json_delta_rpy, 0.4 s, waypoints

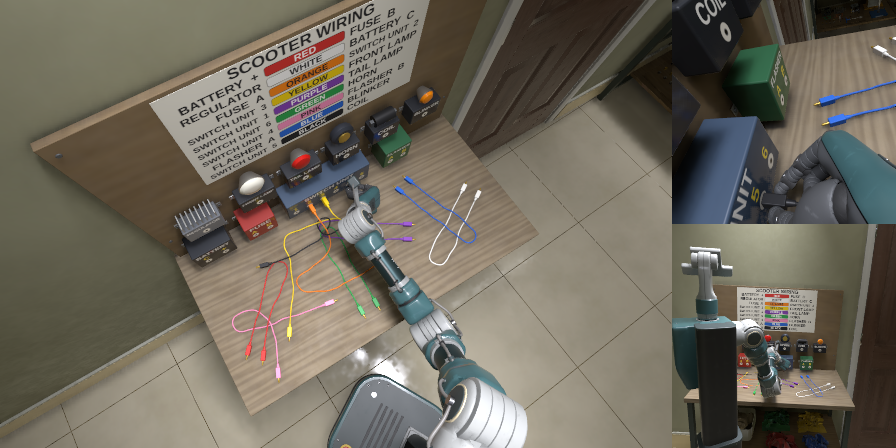R 499 -577 54, 70 -28 -66, -56 -78 -26, 3, tips 13 34 124, 16 59 126, 6 45 63, -10 43 56, -22 42 51. Base. Camera 293 -122 1127, 17 -29 -94, -87 -50 0

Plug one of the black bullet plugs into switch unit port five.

{"arm": {"position": {"x": -28.1, "y": 25.6, "z": 16.9}, "rotation": {"roll": -1.3, "pitch": 0.9, "yaw": 8.2}, "grip": 0.24, "thumb": {"thumb_x": 2.0, "thumb_y": -12.8, "thumb_z": 0.0}, "index": {"index_x": -1.0, "index_y": 15.9, "index_z": -1.5}, "middle": {"middle_x": 0.0, "middle_y": -1.2, "middle_z": 6.4}, "ring": {"ring_x": 0.0, "ring_y": -1.5, "ring_z": 5.8}, "little": {"little_x": 0.5, "little_y": -1.6, "little_z": 4.8}}, "base": {"forward": -0.1, "left": 0.0, "turn_left": 0.0}}
